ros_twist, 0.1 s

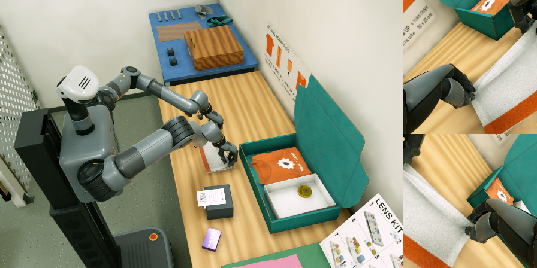R 581 70 38, -20 -15 -97, 98 7 -21, 0, tips 16 43 121, 24 56 124, 6 58 124, -13 52 121. L 576 286 33, -22 2 -97, -97 12 22, 0, tips 16 -43 122, 24 -56 124, 6 -57 124, -13 -52 121. Base. Camera 296 -936 1214, 13 71 -69, 97 -23 -6

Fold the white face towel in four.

right_twist: {linear: {x: 0.000, y: 0.000, z: 0.000}, angular: {x: 0.00, y: 0.00, z: 0.00}}
right_gripper: {position: 0.000}
right_thumb: {thumb_x: 0.000, thumb_y: 0.000, thumb_z: 0.000}
right_index: {index_x: 0.000, index_y: 0.000, index_z: 0.000}
right_middle: {middle_x: 0.000, middle_y: 0.000, middle_z: 0.000}
right_ring: {ring_x: 0.000, ring_y: 0.000, ring_z: 0.000}
left_twist: {linear: {x: 0.003, y: 0.000, z: -0.001}, angular: {x: 0.00, y: 0.00, z: 0.00}}
left_gripper: {position: 0.000}
left_thumb: {thumb_x: 0.000, thumb_y: 0.000, thumb_z: 0.000}
left_index: {index_x: 0.000, index_y: 0.000, index_z: 0.000}
left_middle: {middle_x: 0.000, middle_y: 0.000, middle_z: 0.000}
left_ring: {ring_x: 0.000, ring_y: 0.000, ring_z: 0.000}
cmd_vel: {linear: {x: 0.000, y: 0.000}, angular: {z: 0.00}}
